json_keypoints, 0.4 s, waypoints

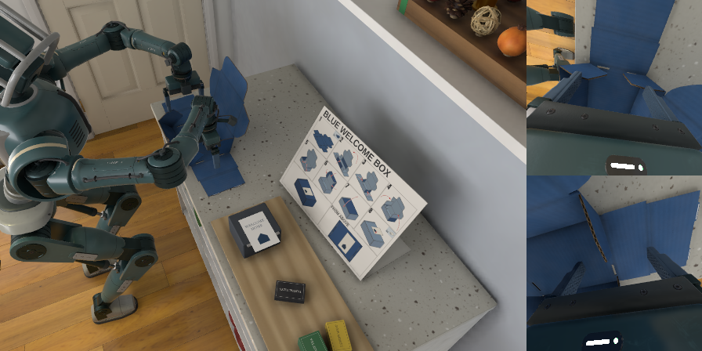R 502 -118 41, 1 0 -100, 1 -100 0, 110. L 487 99 92, -5 0 -100, 100 1 -5, 109. Base. Camera 268 -1087 1093, 26 59 -77, 91 -41 0
{"right": {"points": [501.4, -117.8, 161.1, 501.7, -53.1, 40.9, 502.5, -183.1, 41.3]}, "left": {"points": [493.6, 98.1, 211.8, 551.7, 99.5, 88.5, 422.5, 97.8, 95.6]}, "base": [0.0, 0.0, 0.000]}

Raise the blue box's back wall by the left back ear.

{"right": {"points": [503.3, -133.3, 217.0, 503.8, -90.8, 96.9, 504.3, -176.5, 97.1]}, "left": {"points": [495.6, 97.5, 197.1, 530.0, 98.9, 74.9, 447.0, 98.5, 79.7]}}
